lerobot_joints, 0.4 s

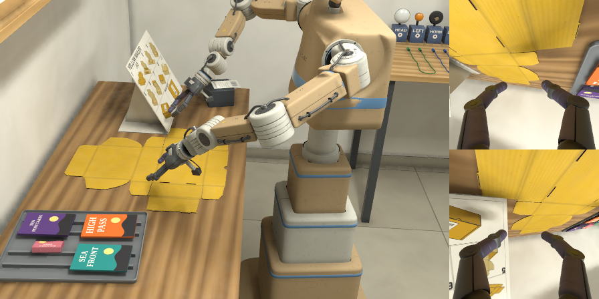R joints 85 48 -124 105 -5 -30 29, 508 -229 105, 67 31 -68, -20 95 24, 60, tips 0 -39 146, 0 38 146. L joints 74 41 -103 87 -17 -13 16, 555 175 105, 58 -46 -68, 41 88 -25, 60, tips 0 39 146, 0 -38 147. Torso joints 557. Base. Camera 470 1731 1048, -7 -87 -49, -100 6 3
{"right_j1.pos": 84.6, "right_j2.pos": 48.1, "right_j3.pos": -123.8, "right_j4.pos": 105.5, "right_j5.pos": -5.2, "right_j6.pos": -30.5, "right_j7.pos": 29.2, "right_grip.pos": 47, "right_thumb_x.pos": 0.0, "right_thumb_y.pos": -38.6, "right_thumb_z.pos": 146.1, "right_index_x.pos": 0.0, "right_index_y.pos": 37.9, "right_index_z.pos": 146.5, "left_j1.pos": 74.3, "left_j2.pos": 40.5, "left_j3.pos": -103.0, "left_j4.pos": 87.4, "left_j5.pos": -17.0, "left_j6.pos": -13.0, "left_j7.pos": 16.3, "left_grip.pos": 47, "left_thumb_x.pos": 0.0, "left_thumb_y.pos": 38.6, "left_thumb_z.pos": 145.9, "left_index_x.pos": 0.0, "left_index_y.pos": -37.8, "left_index_z.pos": 146.7, "t1.pos": 556.8, "forward.pos": 0.0, "left.pos": 0.0, "turn_left.pos": 0.0}

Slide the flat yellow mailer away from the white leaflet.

{"right_j1.pos": 80.4, "right_j2.pos": 45.2, "right_j3.pos": -123.7, "right_j4.pos": 99.2, "right_j5.pos": -1.7, "right_j6.pos": -28.2, "right_j7.pos": 27.4, "right_grip.pos": 48, "right_thumb_x.pos": 0.0, "right_thumb_y.pos": -38.9, "right_thumb_z.pos": 146.1, "right_index_x.pos": 0.0, "right_index_y.pos": 38.5, "right_index_z.pos": 146.7, "left_j1.pos": 71.2, "left_j2.pos": 37.6, "left_j3.pos": -103.3, "left_j4.pos": 80.6, "left_j5.pos": -14.0, "left_j6.pos": -10.1, "left_j7.pos": 13.9, "left_grip.pos": 47, "left_thumb_x.pos": 0.0, "left_thumb_y.pos": 38.0, "left_thumb_z.pos": 145.9, "left_index_x.pos": 0.0, "left_index_y.pos": -37.7, "left_index_z.pos": 147.0, "t1.pos": 556.8, "forward.pos": 0.0, "left.pos": 0.0, "turn_left.pos": 0.0}
